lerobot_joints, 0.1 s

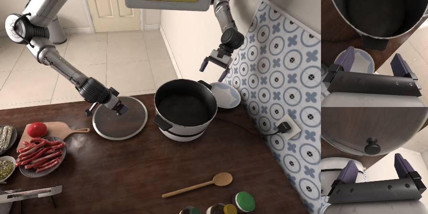R joints 14 53 -64 113 67 -68 91, 229 -212 103, -35 34 -88, -69 -72 0, 94. L joints -63 7 11 143 41 -58 125, 110 231 199, 41 -39 -82, -69 -73 0, 94. Torso joints 511. Base. Camera 721 -39 705, -62 4 -78, 1 100 4
{"right_j1.pos": 14.3, "right_j2.pos": 52.8, "right_j3.pos": -64.0, "right_j4.pos": 112.5, "right_j5.pos": 66.8, "right_j6.pos": -67.9, "right_j7.pos": 91.3, "right_grip.pos": 100, "left_j1.pos": -63.0, "left_j2.pos": 6.6, "left_j3.pos": 11.3, "left_j4.pos": 143.1, "left_j5.pos": 41.3, "left_j6.pos": -58.3, "left_j7.pos": 124.9, "left_grip.pos": 100, "t1.pos": 511.4, "forward.pos": 0.0, "left.pos": 0.0, "turn_left.pos": 0.0}

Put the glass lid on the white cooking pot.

{"right_j1.pos": 14.1, "right_j2.pos": 52.0, "right_j3.pos": -64.2, "right_j4.pos": 110.9, "right_j5.pos": 66.6, "right_j6.pos": -67.4, "right_j7.pos": 90.4, "right_grip.pos": 64, "left_j1.pos": -63.0, "left_j2.pos": 6.6, "left_j3.pos": 11.4, "left_j4.pos": 143.1, "left_j5.pos": 41.3, "left_j6.pos": -58.3, "left_j7.pos": 124.9, "left_grip.pos": 100, "t1.pos": 511.3, "forward.pos": 0.0, "left.pos": 0.0, "turn_left.pos": 0.0}
